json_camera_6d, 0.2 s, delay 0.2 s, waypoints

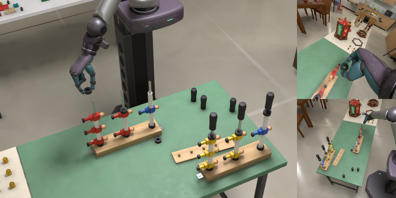R -236 -38 1736, 21 87 45, -83 40 -39, 15, tips 15 25 124, 15 64 126, 7 45 63, -10 43 56, -22 41 51. Base. Camera 1464, -4 -73 -68
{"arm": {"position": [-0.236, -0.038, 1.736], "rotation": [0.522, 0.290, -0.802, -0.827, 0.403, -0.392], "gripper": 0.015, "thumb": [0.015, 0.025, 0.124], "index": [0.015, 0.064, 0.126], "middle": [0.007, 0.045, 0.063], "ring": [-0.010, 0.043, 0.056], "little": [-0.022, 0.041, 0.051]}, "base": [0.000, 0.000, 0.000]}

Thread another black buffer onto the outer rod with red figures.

{"arm": {"position": [-0.226, -0.028, 1.724], "rotation": [0.524, 0.292, -0.800, -0.824, 0.410, -0.390], "gripper": 0.000, "thumb": [0.016, 0.033, 0.122], "index": [0.016, 0.055, 0.123], "middle": [0.006, 0.044, 0.064], "ring": [-0.011, 0.042, 0.057], "little": [-0.021, 0.040, 0.053]}, "base": [0.000, 0.000, 0.000]}
